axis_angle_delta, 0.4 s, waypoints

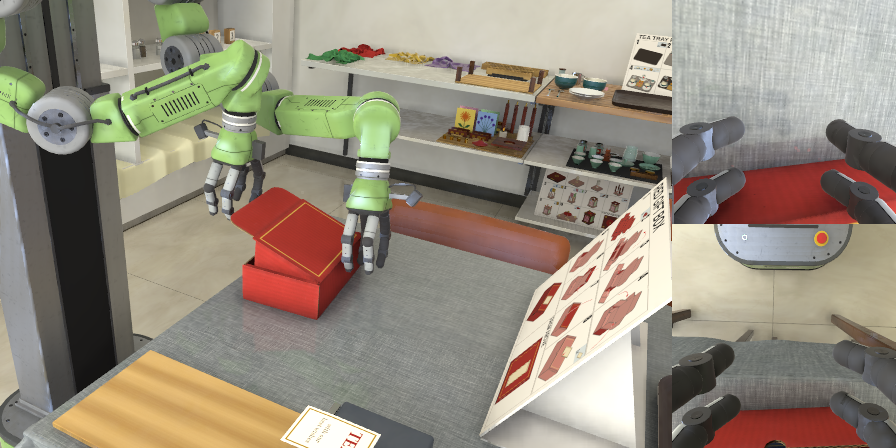R 361 3 115, -8 0 -100, -4 100 1, 60, tips 19 -38 147, 18 38 147, -18 38 147, -18 -37 146. L 624 28 57, 12 -27 -96, 5 -96 27, 50, tips 18 33 146, 18 -32 147, -18 -33 146, -18 33 147. Base. Camera 943 -831 551, -37 83 -42, 90 43 6

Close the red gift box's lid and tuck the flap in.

right position: 2.0 0.8 1.8; rotation: 0.38 0.90 0.20 6.5; gripper: 6.0; thumb: 0.0 -0.1 0.0; index: 0.0 0.0 0.0; middle: 0.0 0.0 0.0; ring: 0.0 0.0 0.0
left position: -0.9 -0.1 -0.1; rotation: -0.03 -0.06 -1.00 0.3; gripper: 5.0; thumb: 0.0 0.0 0.0; index: 0.0 0.1 0.0; middle: 0.0 0.0 0.0; ring: 0.0 -0.1 0.0
base: 0.0 0.0 0.0
